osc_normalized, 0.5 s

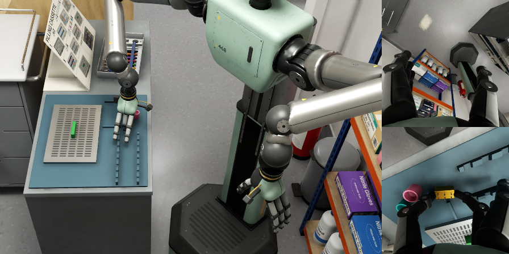R 332 -314 34, 3 2 -100, 83 56 3, 35, tips 0 -28 145, 23 98 133, 0 24 146, -23 98 133. L 422 398 350, 0 0 -100, 0 -100 0, 126, tips 0 76 145, 23 -74 147, 0 -74 147, -23 -74 147. Base. Camera 1143 795 1487, -50 -47 -73, -74 67 6

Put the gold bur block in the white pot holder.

[-0.051, -0.069, 0.195, 0.000, 0.001, 0.070, 0.69, 0.000, 0.007, -0.001, 0.000, -0.063, 0.044, 0.000, -0.007, -0.002, 0.000, -0.058, 0.040, 0.002, 0.001, -0.001, 0.000, 0.000, 0.000, -1.00, 0.000, 0.000, 0.000, 0.000, 0.000, 0.000, 0.000, 0.000, 0.000, 0.000, 0.000, 0.000, 0.000, 0.000, 0.000]
